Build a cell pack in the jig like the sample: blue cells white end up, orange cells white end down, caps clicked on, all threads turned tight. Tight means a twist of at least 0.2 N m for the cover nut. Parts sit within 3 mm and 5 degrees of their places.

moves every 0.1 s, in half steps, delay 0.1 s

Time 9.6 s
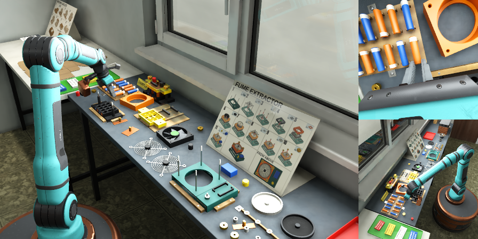C529 R408717702526595516555500416017

R487454491500572500500
R485450484500592500500
R486444477501608499500
R489442468500614500500
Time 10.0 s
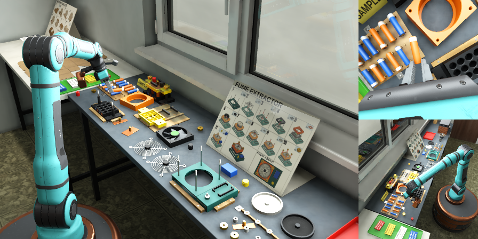C529 R406708701530595503509500400017

R488442462500618500500
R490444458500618500500
R490446458502616504500
R490448458507614510500
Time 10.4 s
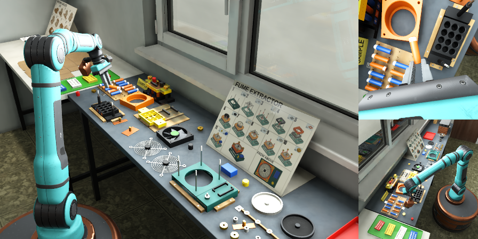C529 R405701695526595486453500412017

R487450461519612518500
R487454464531608520500
R490458466545606519500
R493460469552602515500
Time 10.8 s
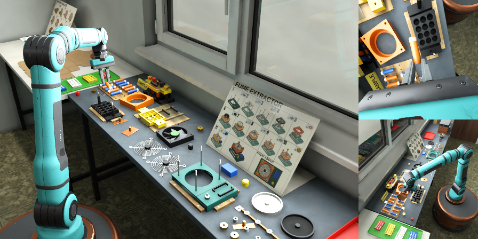C529 R403694689507599486410501457017

R499464469558602507500
R503466467561600502500
R508472464559598492500
R513476463556594486500
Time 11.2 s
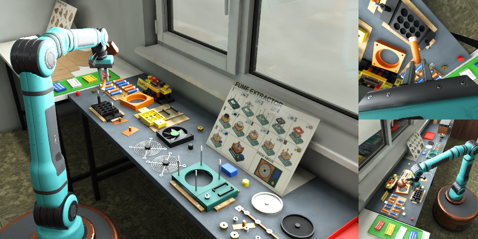C529 R403688685503599516401501514017

R515482463551590479500
R517488461546584474500
R518494460540580469500
R520500461534578466500
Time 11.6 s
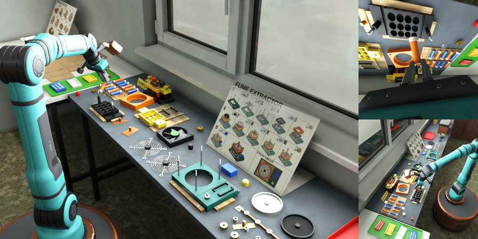C529 R407686678531588536424500565017

R521506459529578462500
R521512457526580456500
R522516455523584448500
R523520454520584440500
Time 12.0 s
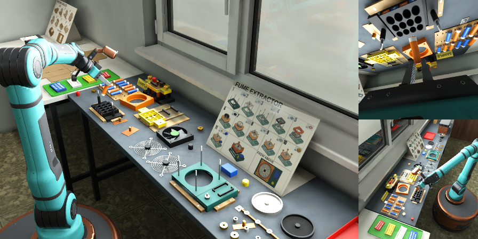C529 R410688672559575530455500589017

R523528454515574433500
R519528455511560432500
R514526464507540439500
R509518473504524452500
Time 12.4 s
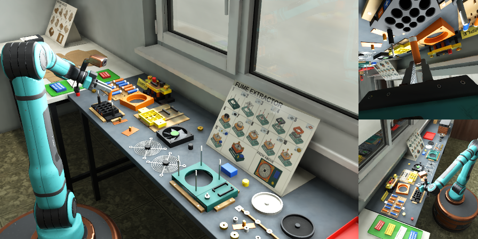C529 R414693665588547506494500600017

R504512484499512469500
R501504493498504485500
hold
R500498497
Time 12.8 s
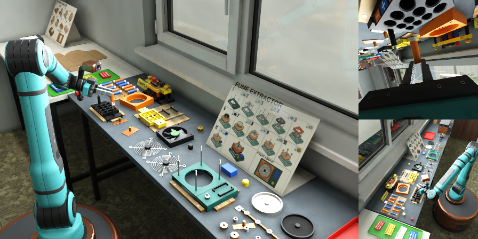C529 R415695662595531499501500600017

hold
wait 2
R498514496501500501500
R498530496500500503500
R498538496
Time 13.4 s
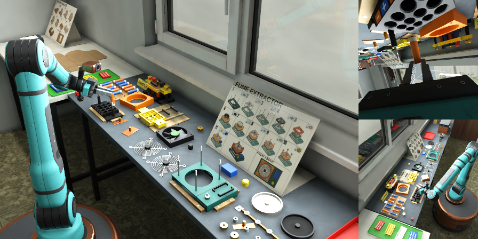C529 R415696662595531499501500600017

R500534497
R500530497
R500526497
R499524499
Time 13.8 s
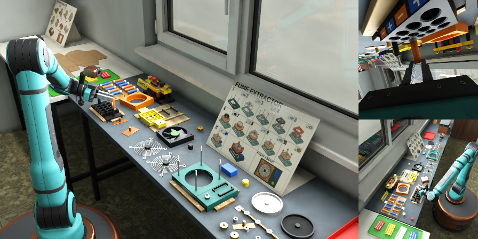C529 R415702662595532499501500600017

R499520499
hold
hold
hold
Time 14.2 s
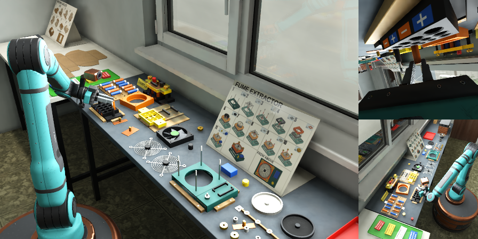C529 R415706662595532499501500600017

hold
R500498497501502501510
R500498497501502501506
hold
R499498499500500500500
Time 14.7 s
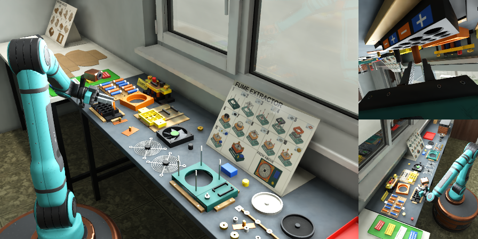C529 R415706662594533499501500600023

R496494499
R492486500500498503500
R488476513501494514500
R483466533500488530500
R486466563498482550500
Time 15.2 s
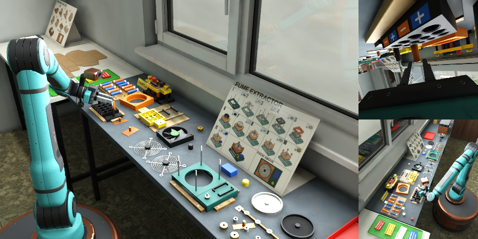C529 R414704663594535500500500600023

R488468593495472571500
R494480619491466587500
R499490635489462595500
R505504643483460598500
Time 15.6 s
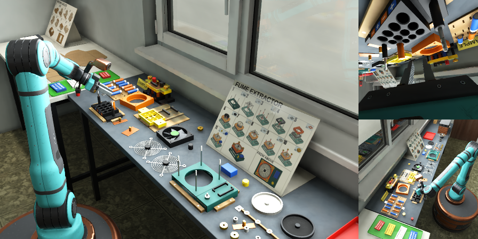C529 R412700675576565508488502599023

R509514644480460599500
R515522638474460596500
R517530627471462590500
R516538613468464585500
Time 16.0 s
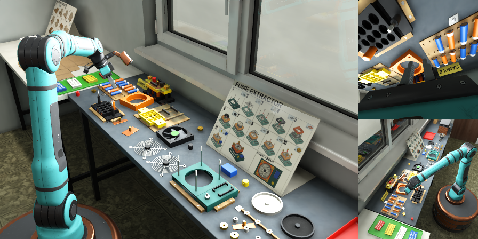C529 R413702698529595508466502594023

R516544596468466576500
R516544577470472565500
R512536552477480546500
R508526529484488529500
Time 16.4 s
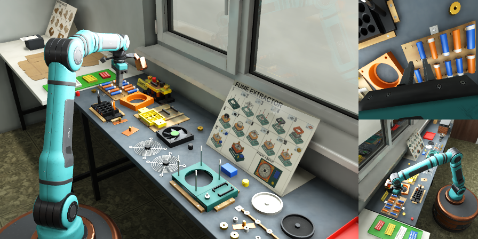C529 R416709715486599491448501585023

R503512511492494514500
hold
hold
hold
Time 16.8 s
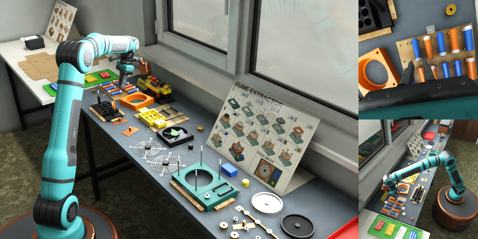C529 R417713719474595483444500583023

R499498499
hold
hold
R497510497503500494500
R497524497507498490500
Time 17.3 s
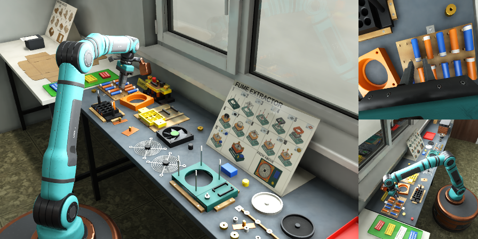C529 R417713719475595483444500583023

R496534496
R497534497
R499528499
R499520499
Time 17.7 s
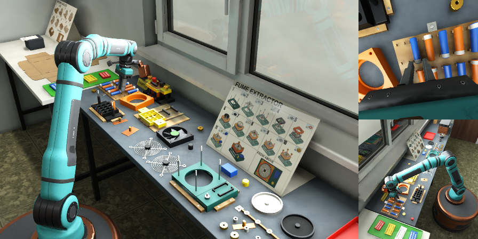C529 R416719719478596485443500582023

hold
R500502497
hold
hold
R500502497500500500477
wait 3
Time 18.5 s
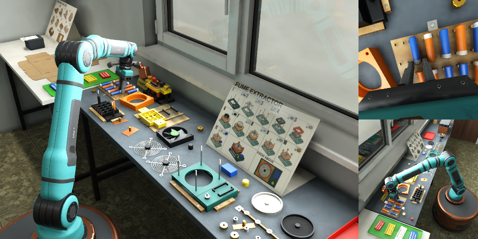C529 R416720719479597485443500582023

hold
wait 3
R499498499
R499490499
R497476497503502497500
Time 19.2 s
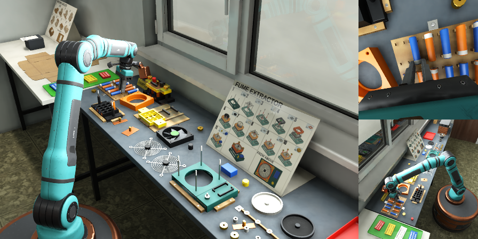C529 R417720719479597485443500582017

R496460496505504494500
R494444486511508483500
R492432473521516465500
R487422452530524446500
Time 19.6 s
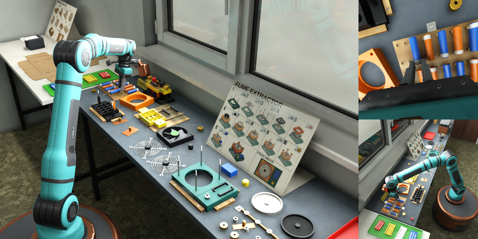C529 R416716719482598488444500583017

R483416430539532428500
R482416410540536415500
R484420393540536406500
R485426380534538401500
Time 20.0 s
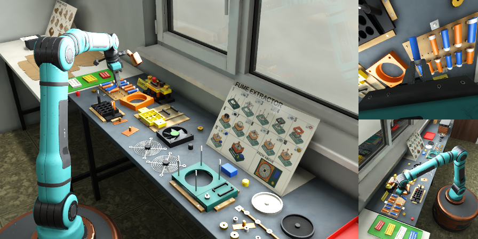C529 R414702707523597508461501592017

R487434366529538397500
R485440356525540393500
R488450356518538394500
R488458365513536400500
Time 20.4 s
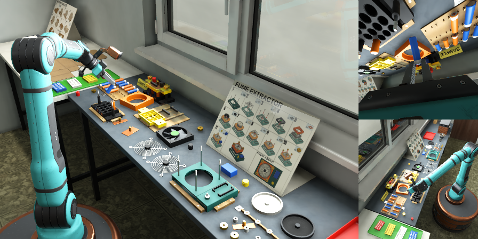C529 R413693688568572512481501598017

R491470391508528420500
R492478422503522443500
R495486455501514466500
R498494476
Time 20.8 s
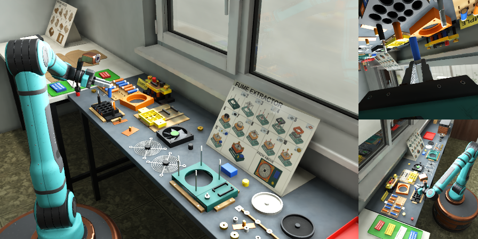C529 R411688670594533502497500600017

hold
hold
hold
hold
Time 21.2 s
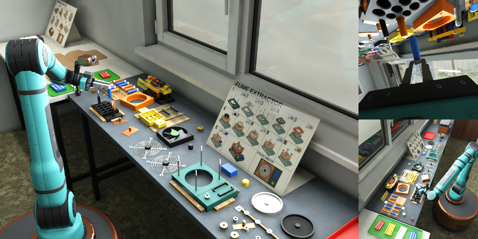C529 R411688667597526499501500600017

R498506496
R498518496500500503500
R498534496
R500546497
R500552497
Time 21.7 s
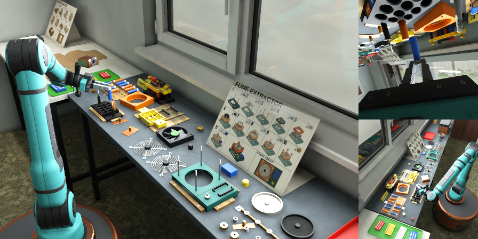C529 R411690667596527499501500600017

R499552499
R499544499
R499536499
R500530497
